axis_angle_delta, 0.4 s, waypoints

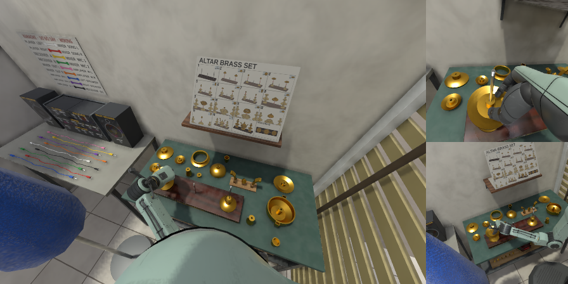R 610 164 147, 41 23 -88, 50 -87 0, 18, tips 20 31 148, 20 82 150, 8 54 76, -13 52 69. Base. Head -12 46. Camera 109 -17 902, 67 -15 -72, -21 -98 0

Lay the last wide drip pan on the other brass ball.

position: -2.8 -5.9 3.6; rotation: -0.10 0.13 -0.99 3.3; gripper: 2.8; thumb: 0.0 -0.8 0.0; index: 0.0 0.7 0.0; middle: -0.1 -0.2 1.2; ring: 0.0 -0.2 0.9
base: 0.0 0.0 0.0
